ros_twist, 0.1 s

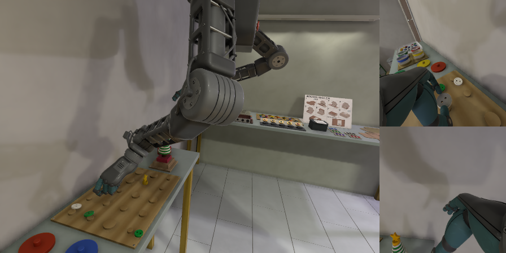R 259 -304 266, 31 52 -79, 95 -20 24, 96, tips 15 -12 123, 21 106 124, 4 106 125, -13 107 122. L 314 309 49, 34 -7 -94, -20 -98 0, 17, tips 17 -24 106, 17 -69 108, 6 -44 65, -10 -41 58. Base. Camera -83 799 479, 24 -92 -30, -96 -27 7

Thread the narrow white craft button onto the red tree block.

right_twist: {linear: {x: 0.000, y: 0.000, z: 0.000}, angular: {x: 0.00, y: 0.00, z: 0.00}}
right_gripper: {position: 0.096}
right_thumb: {thumb_x: 0.000, thumb_y: 0.000, thumb_z: 0.000}
right_index: {index_x: 0.000, index_y: 0.000, index_z: 0.000}
right_middle: {middle_x: 0.000, middle_y: 0.000, middle_z: 0.000}
right_ring: {ring_x: 0.000, ring_y: 0.000, ring_z: 0.000}
left_twist: {linear: {x: -0.020, y: -0.131, z: 0.163}, angular: {x: 0.03, y: -0.04, z: -0.83}}
left_gripper: {position: 0.002}
left_thumb: {thumb_x: 0.000, thumb_y: 0.000, thumb_z: 0.000}
left_index: {index_x: 0.000, index_y: 0.000, index_z: 0.000}
left_middle: {middle_x: 0.000, middle_y: 0.000, middle_z: 0.000}
left_ring: {ring_x: 0.000, ring_y: 0.000, ring_z: 0.000}
cmd_vel: {linear: {x: 0.000, y: 0.000}, angular: {z: 0.00}}
